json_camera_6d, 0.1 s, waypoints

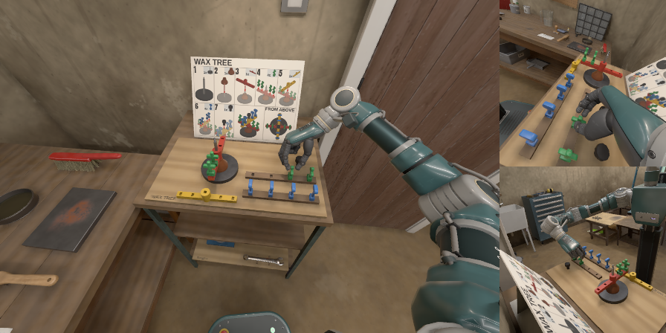R 135 -3 578, -9 88 46, -99 -12 4, 15, tips 15 32 125, 24 62 126, 7 62 126, -10 40 66, -22 39 60. Camera 1374, 0 -66 -75
{"arm": {"position": [0.135, -0.003, 0.578], "rotation": [-0.093, 0.449, -0.888, -0.991, -0.124, 0.041], "gripper": 0.015, "thumb": [0.015, 0.032, 0.125], "index": [0.024, 0.062, 0.126], "middle": [0.007, 0.062, 0.126], "ring": [-0.010, 0.040, 0.066], "little": [-0.022, 0.039, 0.060]}}

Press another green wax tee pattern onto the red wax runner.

{"arm": {"position": [0.135, 0.008, 0.590], "rotation": [-0.095, 0.450, -0.888, -0.991, -0.126, 0.042], "gripper": 0.012, "thumb": [0.015, 0.033, 0.125], "index": [0.024, 0.061, 0.125], "middle": [0.006, 0.060, 0.125], "ring": [-0.010, 0.040, 0.065], "little": [-0.021, 0.039, 0.060]}}
